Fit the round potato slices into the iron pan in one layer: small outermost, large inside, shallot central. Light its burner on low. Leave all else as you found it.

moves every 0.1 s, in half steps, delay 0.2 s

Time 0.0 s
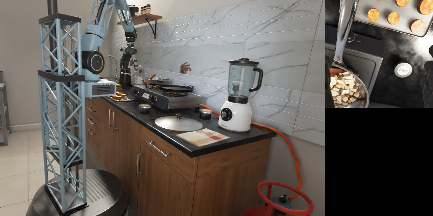C513 R430519691500600500431500573152t500408676i530590678m500590678r470590678e413394591

hold
Ri500503499r500503499
Ri500513494r500513494
Ri500520490r500520490
Ri500528482r500528482
Ri500522485r500522485
Ri500515489r500515489
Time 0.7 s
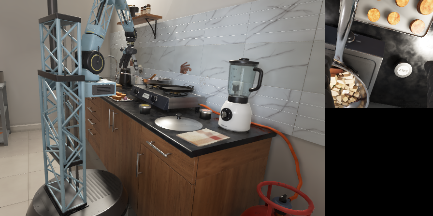C513 R430519691500600500431500573152t500408676i530605671m500590678r470605671e413394591

Ri500507494r500507494
hold
Ri500501499r500501499
R495492489t500504500m500497500
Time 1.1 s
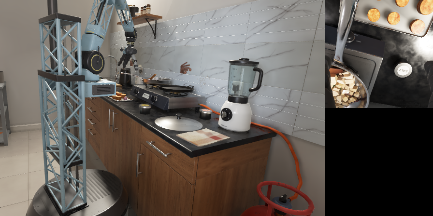C513 R430519691500600500431500573152t500407676i530623659m500590678r470623659e413394592

R486478476t500507500m500493500
R468476446500506500500t500510500m500490500
R449490416500512500500t500511500m500490500
R439510394500518500500t500510499m500490499
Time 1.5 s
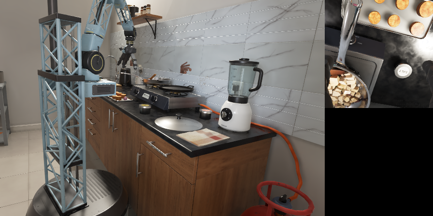C513 R429516688500600500431500573149t500413676i530622659m500585679r470622659e412393589

R439520389500522500500t500508499m500489499
R450526402498522501500t500506499m500489499
R460532419498516501500t500506500m500490500
R474536444498508501500t500507500m500490500
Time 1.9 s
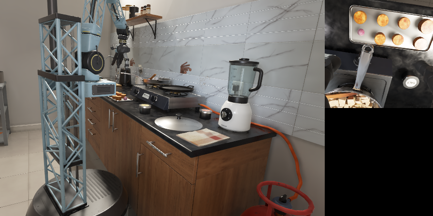C513 R417519667500600501442499581124t500424676i530623659m500571678r470623659e402388573

R485536467t500508500m500489500
R494526487t500508500m500488500
Rt500509500m500488500
Rt500509500m500488500
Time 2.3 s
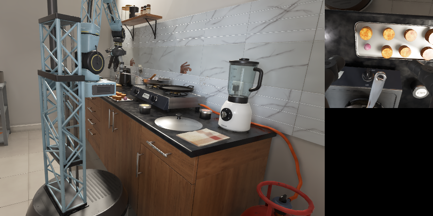C513 R412525657500600500446500584104t500431676i530623659m500559678r470623659e399387566

Rt500509500m500488500
R500500500t500509500m500490500
Rt500509500m500495500
Rt500509500m500496500
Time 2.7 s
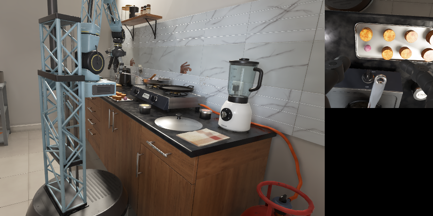C513 R412526657500600500446500584081t500440676i530623659m500545678r470623659e399387567

Rt500509500
Rt500510500
Rt500501500m500497500
Rt500508499i500499500m500486498r500499500
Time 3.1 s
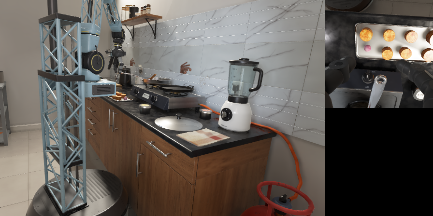C513 R412526657500600500446500584067t500450676i530623659m500540678r470623659e399387567

Rt500502500i500502498m500500501r500502498
Rt500505500m500503501
Ri500503497m500507501r500503497
Ri500505496r500505496
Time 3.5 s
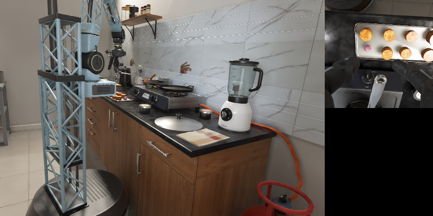C513 R412526657500600500446500584055t500456676i530620661m500534678r470620661e399387567

R500498496
R498498481
R498508463500490500500
R504546443500466500500
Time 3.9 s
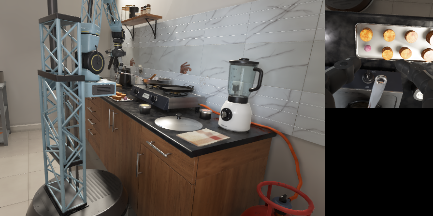C513 R412526656500600500446500584058t500458676i530622659m500539678r470622659e399387567

R511580439500442500500
R518598449501428502500
R523596465501422502500
R527596478500424500500
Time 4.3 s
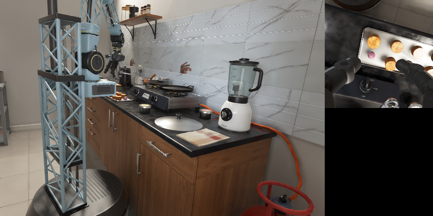C513 R413537646500600500425500567058t500458676i530623658m500539678r470623658e398386565

R526596490500430500500
R523590502500446500500
R519578509500464500500
R516556510502484499500
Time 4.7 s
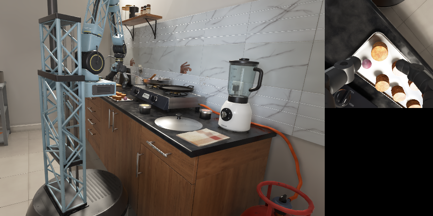C513 R418554642499600500404499527058t500458676i530623658m500539678r470623658e407389578

R510536507502494499500
R504516503
hold
hold
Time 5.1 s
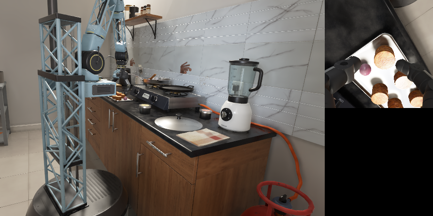C513 R421566644499600500401499510058t500458676i530623658m500539678r470623658e416395591

hold
R488484493
R475474485
R475488490
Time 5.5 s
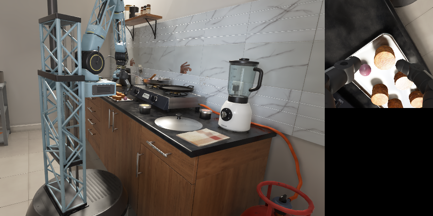C513 R421567644499600500401499510058t500458676i530623658m500539678r470623658e416395592

R486516502
R495524509
R497512504
hold
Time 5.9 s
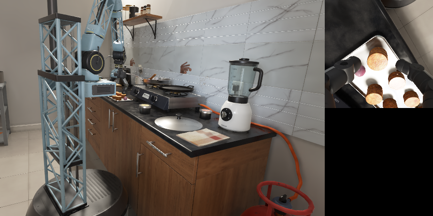C513 R417566643499600500401499511058t500458676i530623658m500539678r470623658e413394590

hold
hold
R503508507t500504500m500496500
R505518515t500507500m500493500
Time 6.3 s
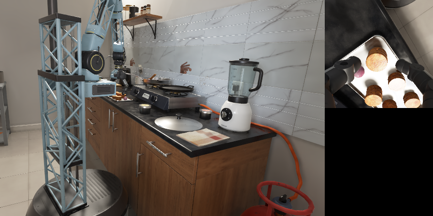C513 R417567643499600500401499511058t500458676i530623658m500539678r470623658e414394592

R507532519t500510500m500490500
R505538515t500506500m500495500
R502534510t500505500m500495500
R500524504t500501500m500498500
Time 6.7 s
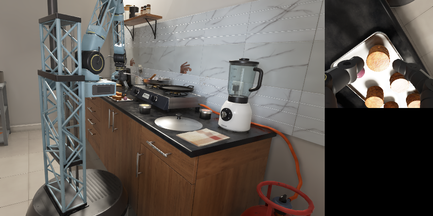C513 R418571646499600500401499511044t500464676i530623658m500532678r470623658e416397597

R500512500t500504499i500499500m500493498r500499500
R499504498t500505499i500495504m500492498r500495504
Ri500494505m500492498r500494505
Ri500496504r500496504
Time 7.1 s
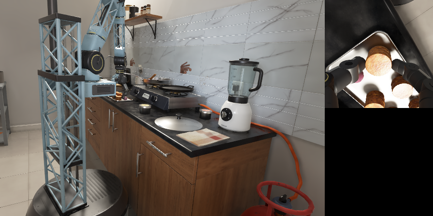C513 R418575647499600500401499511041t500466676i530621660m500530678r470621660e417400603

Ri500498502r500498502
hold
Ri500497502r500497502
R507488492
R518466483
R539440466500502500500i500497502r500497502e487464420
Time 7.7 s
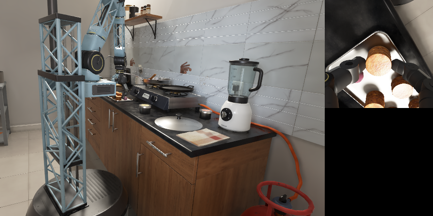C513 R418575647499600500401499511040t500467676i530612667m500530678r470612667e417400603

R564420448500504500500e470456395
R580412436501506502500e466456381
R589410432499508503500
R596412435498508501500
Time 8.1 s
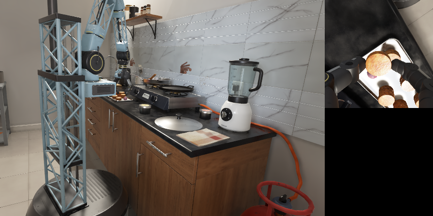C513 R427563639499600500401499512040t500467676i530609669m500530678r470609669e415394589

R598412445498508501500
R601414452498510501500
R609414460498510501500
R613416469498510501500
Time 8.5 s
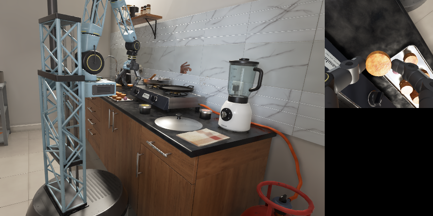C513 R445545627497600501402497517040t500467676i530609669m500530678r470609669e408387567

R616418479498510501500
R621424490497512499500
R626430500497512499500
R630438509498512501500
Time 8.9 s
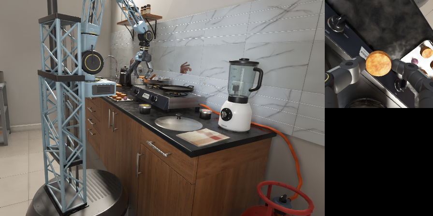C513 R467529621496600502403495524040t500467676i530609669m500530678r470609669e405386560

R632446518500512500500
R634458527500512500500
R635470538500510500500
R635486547500510500500
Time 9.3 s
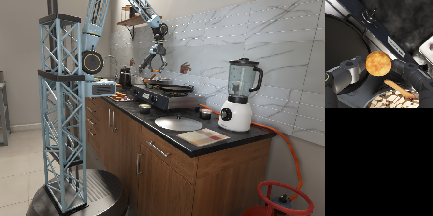C513 R492516623495600502405494531040t500467676i530609669m500530678r470609669e414388564

R633498552500510500500
R627514555499510498500
R625534559499508498500
R610560556502508499500
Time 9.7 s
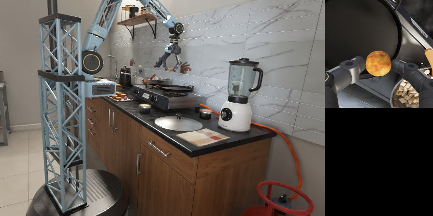C513 R518513633493600502408493538040t500467676i530609669m500530678r470609669e432394574

R594582549502508499500e589566562
R568594537
R541594525501504497500
R519580513
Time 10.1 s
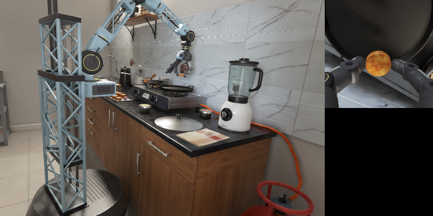C513 R539525642493600502410492543040t500467676i530609669m500530678r470609669e452406587

R506558504
R501536502
R500516500
hold
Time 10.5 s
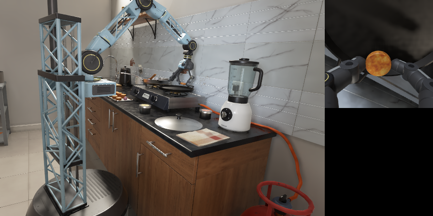C513 R543539645493600503411493544039t500467676i530609669m500530678r470609669e461414592

hold
R498500501
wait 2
R503516505t500502499m500497499
R502528510t500499500m500499500
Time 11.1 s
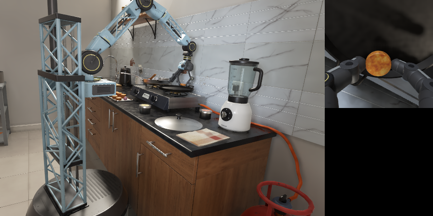C513 R543540645494600503410493544039t500467676i530609669m500530678r470609669e462415593

R502526510m500501500
Rt500499500
Rm500501500
Rt500498500m500501500
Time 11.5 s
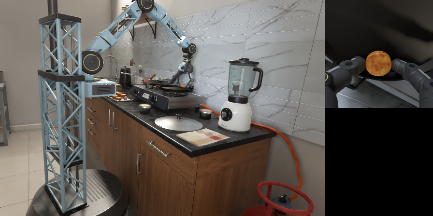C513 R544544646494600503411493544042t500466676i530609669m500531678r470609669e463416594

Rt500494500i500501499m500505499r500501499
Rt500491500i500508494m500508499r500508494
Rt500490500i500512491m500506500r500512491
Rt500491500i500512491r500512491
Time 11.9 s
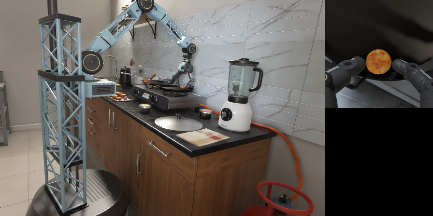C513 R544544647494600503410493544046t500464675i530609669m500534678r470609669e463416594

R500486500t500492501i500508493m500502501r500508493
R494458501t500493501i500505496m500501500r500505496
R475424507500504500500t500499501
R446400517500510500500t500503500i500505496r500505496
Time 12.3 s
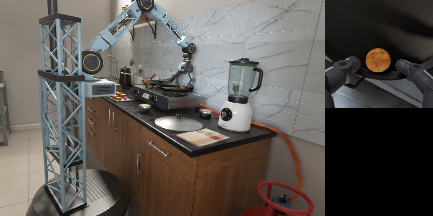C513 R543544647494600503410493544059t500457675i530622659m500539678r470622659e463416594

R416402528500516500500
R393418535500518500500t500504500i500502498r500502498
R378440542500520500500
R371456545498522501500e410458492
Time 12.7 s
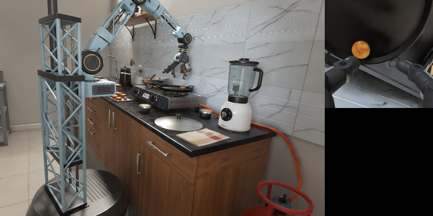C513 R531525651495600504414493551060t500456676i530625657m500539678r470625657e452407590

R367468547498522501500
R366476548498524501500
R366482548500526500500
R366488548498528501500
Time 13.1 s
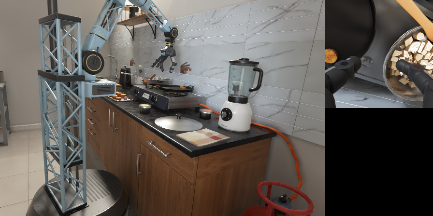C513 R506516659496600504423494563058t500458676i530625657m500539678r470625657e434398588

R365492550498528501500
R364496553498528501500
R366498554500528500500
R366504554500528500500
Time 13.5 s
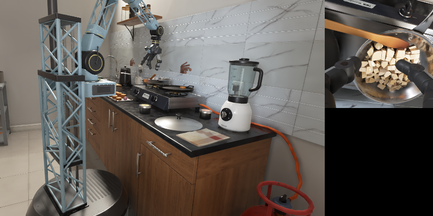C513 R479514669497600504436496577058t500458676i530625657m500539678r470625657e420394585

R367510556500528500500
R367516556498530501500
R369524555498530501500
R372534556500528500500
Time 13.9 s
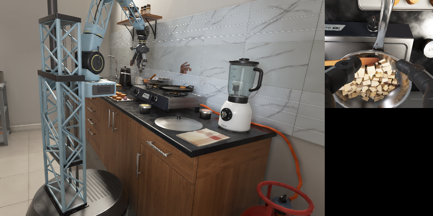C513 R452515680499600503453496588058t500458676i530625657m500539678r470625657e412392586

R375546554500526500500
R380558550500524500500
R393578539500524500500
R407598524500522500500e473526566
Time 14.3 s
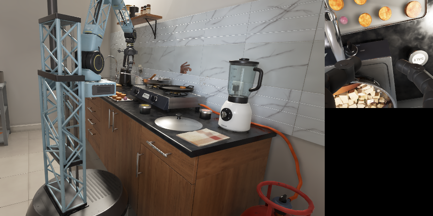C513 R427523691500600502471498596058t500458676i530625657m500539678r470625657e406394592

R435616502501520502500e478528566
R465626481501518502500
R491622467501516502500
R503606468501512502500
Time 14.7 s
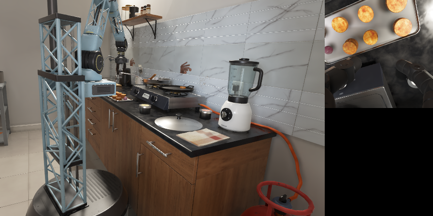C513 R410543695500600501486499599058t500458676i530625657m500539678r470625657e401399606

R507584477
R505562487
R504538494
hold
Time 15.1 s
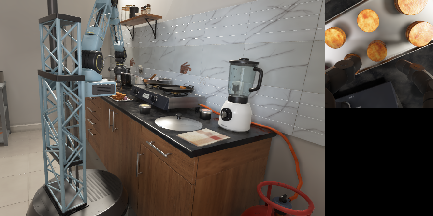C513 R410563689500600501493499600058t500458676i530625657m500539678r470625657e402404616

hold
hold
hold
R498520501t500502500m500499500
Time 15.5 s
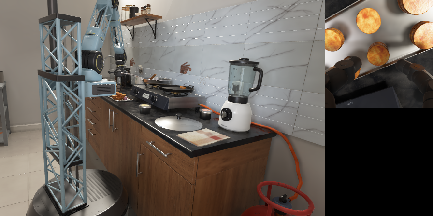C513 R410566689499600501493499600058t500458676i530625657m500539678r470625657e402406619

R498538501t500506500m500495500
R498548501t500509500m500492500
R498538501t500506500m500489500
R499522498t500506499m500495500
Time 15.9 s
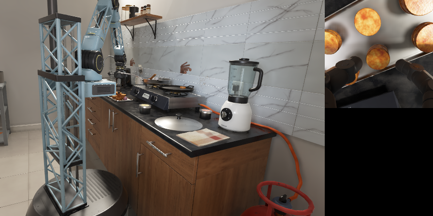C513 R410571689500600501493499600053t500461676i530625657m500537678r470625657e403408621

Rt500505499m500495500
Rt500503499i500499501m500498499r500499501
Rt500505499i500494505m500494498r500494505
Ri500493506r500493506
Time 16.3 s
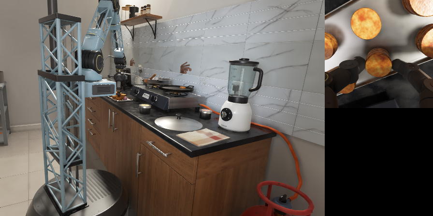C513 R410575689500600501493499600041t500466676i530625657m500531678r470625657e403411625

Ri500493506m500493498r500493506
Ri500492506m500494499r500492506
R501484502i500492506r500492506
R504454503500502500500i500493505r500493505
